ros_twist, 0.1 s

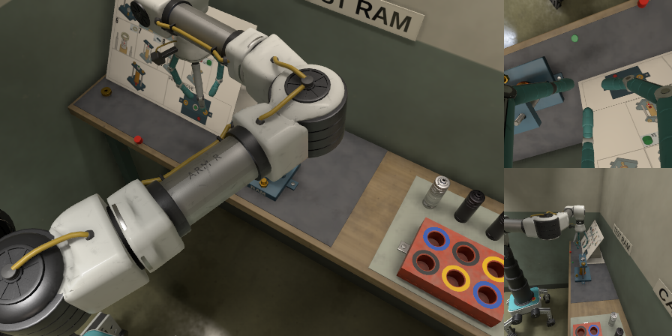R 584 -162 170, 2 0 -100, 90 43 2, 41, tips 0 -27 199, 23 14 199, -23 13 199. Base. Camera -74 -487 938, 54 17 -82, 29 -96 0

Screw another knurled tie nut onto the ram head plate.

twist: {linear: {x: 0.047, y: 0.184, z: -0.069}, angular: {x: 0.01, y: -0.02, z: 0.66}}
gripper: {position: 0.041}
thumb: {thumb_x: 0.000, thumb_y: 0.000, thumb_z: 0.000}
index: {index_x: 0.000, index_y: 0.000, index_z: 0.000}
middle: {middle_x: 0.000, middle_y: 0.000, middle_z: 0.000}
cmd_vel: {linear: {x: 0.000, y: 0.000}, angular: {z: 0.00}}
